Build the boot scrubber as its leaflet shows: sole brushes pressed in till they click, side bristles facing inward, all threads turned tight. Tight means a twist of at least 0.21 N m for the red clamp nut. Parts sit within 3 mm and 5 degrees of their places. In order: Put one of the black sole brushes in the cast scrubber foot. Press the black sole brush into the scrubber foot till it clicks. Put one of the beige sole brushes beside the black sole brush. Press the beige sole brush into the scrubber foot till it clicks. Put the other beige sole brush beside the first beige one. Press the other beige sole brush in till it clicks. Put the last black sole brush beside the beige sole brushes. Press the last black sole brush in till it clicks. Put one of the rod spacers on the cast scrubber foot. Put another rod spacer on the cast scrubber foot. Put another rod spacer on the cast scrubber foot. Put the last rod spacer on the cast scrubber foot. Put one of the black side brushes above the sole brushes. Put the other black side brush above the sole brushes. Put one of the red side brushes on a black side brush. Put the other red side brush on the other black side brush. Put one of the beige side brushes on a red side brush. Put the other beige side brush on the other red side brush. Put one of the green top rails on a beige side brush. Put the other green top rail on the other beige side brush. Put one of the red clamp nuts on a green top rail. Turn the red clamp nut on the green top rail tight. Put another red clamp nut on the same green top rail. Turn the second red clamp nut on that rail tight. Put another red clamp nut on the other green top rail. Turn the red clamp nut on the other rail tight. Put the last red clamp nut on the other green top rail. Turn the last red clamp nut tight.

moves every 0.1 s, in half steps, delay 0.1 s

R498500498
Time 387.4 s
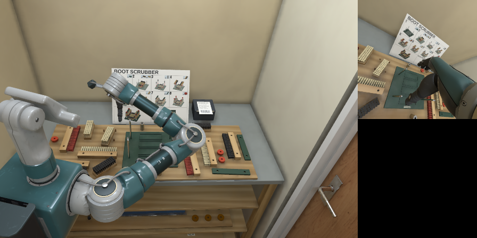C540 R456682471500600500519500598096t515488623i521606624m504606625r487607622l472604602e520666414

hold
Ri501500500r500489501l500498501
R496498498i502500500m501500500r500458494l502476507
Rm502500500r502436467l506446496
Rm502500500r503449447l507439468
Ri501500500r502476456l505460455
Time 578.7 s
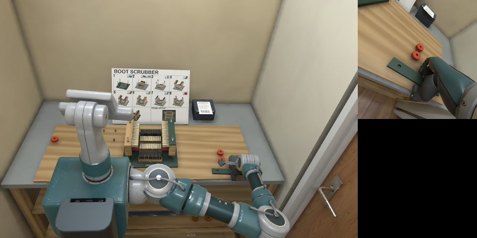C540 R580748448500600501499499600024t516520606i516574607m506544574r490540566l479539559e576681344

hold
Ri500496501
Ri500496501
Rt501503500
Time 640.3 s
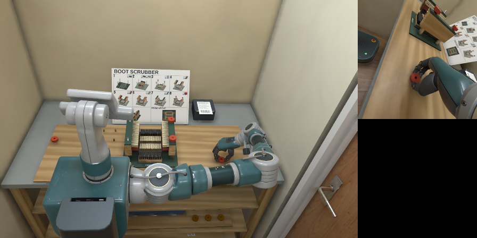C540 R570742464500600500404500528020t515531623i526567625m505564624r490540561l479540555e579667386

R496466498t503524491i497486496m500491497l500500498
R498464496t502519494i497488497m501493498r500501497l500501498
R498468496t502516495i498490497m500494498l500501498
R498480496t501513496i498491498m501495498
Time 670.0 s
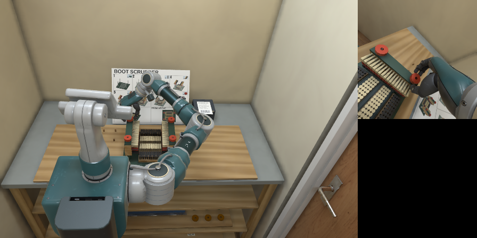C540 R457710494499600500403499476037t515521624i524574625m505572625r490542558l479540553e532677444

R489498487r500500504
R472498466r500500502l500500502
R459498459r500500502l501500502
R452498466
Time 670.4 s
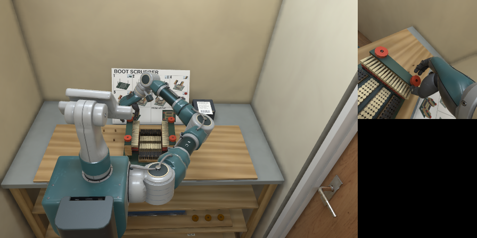C540 R455710491500600500403500476042t514518624i524574625m506574626r490541564l478539556e533678444

R451498488t501507500r500500502l501500502
R451498510t498511500e463492517
R468500530t495511499r500499501l500500502
R491500541t490507499
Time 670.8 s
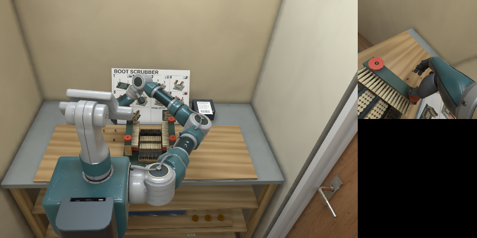C540 R446709488500600500403500476042t523517625i524574625m506574626r490541566l479539558e528678445

R517502537t494501499
R534498525t496498500
R540498503t500495501
R537498483t502494501
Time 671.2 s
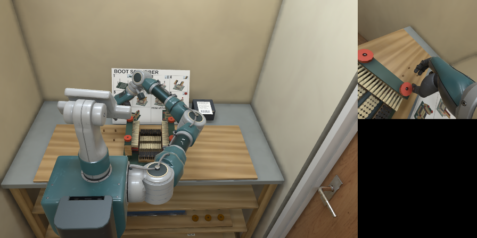C540 R447710495499600500403499476034t512525623i524574625m506574626r490540566l478539560e525677447

R525500466t504493501
R505500454t507495501
R481500457t509499501
R460500469t509504500
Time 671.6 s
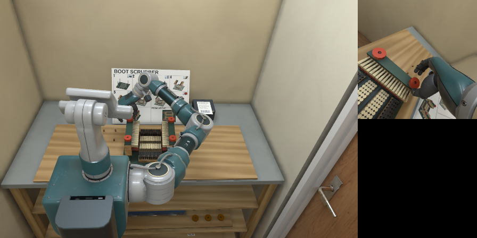C540 R454710491499600501403500476045t510514624i524574625m506574626r490540566l478539560e532678444

R451500488t506507500e475494512
R451500510t502510499
R468500528t497511499
R489500539
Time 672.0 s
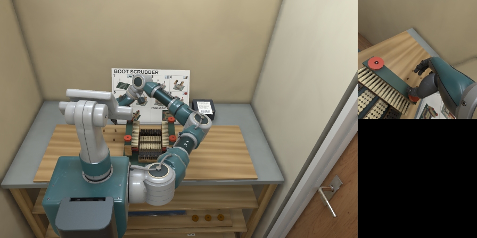C540 R446710488500600500403500476044t525516625i524574625m506574626r490540566l478539560e529677445

R515502537t492502500
R534502527t491497500
R544502505t492493501
R541502485t496489502
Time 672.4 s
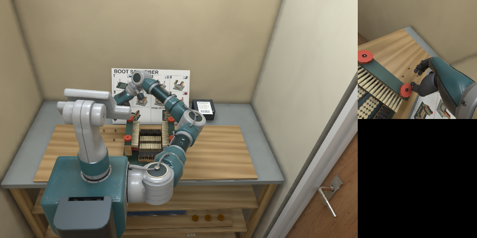C540 R447710495499600500403499476029t516530622i524574625m506574626r490540566l478539560e525677447

R529502466t500487502
R505502454t506489502
R481500457t509495501
R460498469t509501501
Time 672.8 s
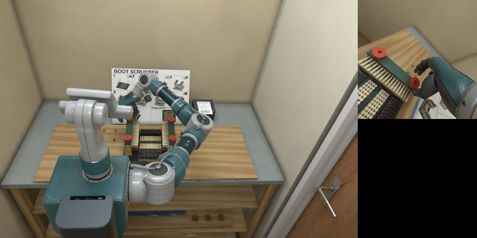C540 R454710491499600501403500476045t507514624i524574625m506574626r490540566l478539560e532678444

R451500488t508506500
R451500509t504511500e463494517
R466500528t498514499e463490517
R487500541t494513499
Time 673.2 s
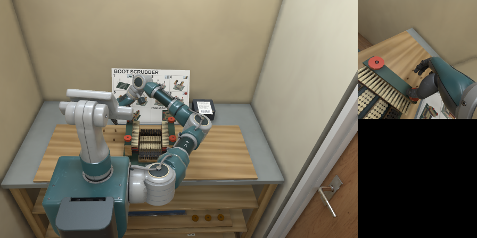C540 R447710488500600500403500476049t525510625i524574625m506574626r490540566l478539560e529678445

R513502541t489506499
R534502529t490499500
R544502505t491495501
R541502483t495491502
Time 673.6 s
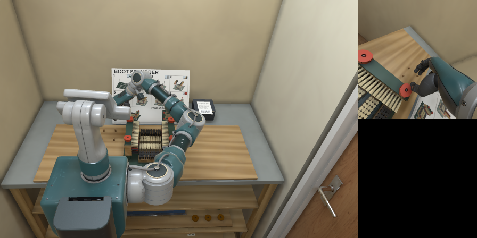C540 R447710495499600500403499476030t516530622i524574625m506574626r490540566l478539560e525677447

R527502466t499489502
R505500454t505490502
R481500457t509495501
R462500467t511501501
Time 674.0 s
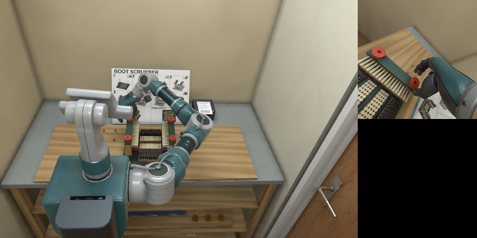C540 R454710491499600501403500476044t505515624i524574625m506574626r490540566l478539560e532678444

R451500486t510506500
R451500509t506512499
R464500527t499515499e461494517
R485500541t495513499e469488514
